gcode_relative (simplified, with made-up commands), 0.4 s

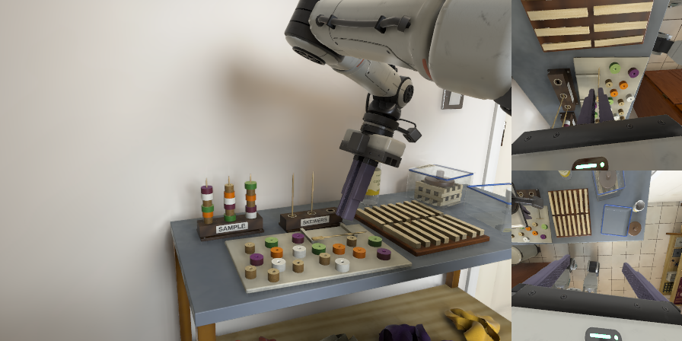R 422 -127 299, 0 0 -100, 0 -100 0, 128. L 517 202 63, -10 35 -93, -96 -28 0, 9. Base. Camera -153 477 343, 96 -13 -26, -14 -99 -1

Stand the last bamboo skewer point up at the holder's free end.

T2 G91 G1 X-5.8 Y-4.4 Z-3.3 A7.1 B1.8 C-7.3 S9.3
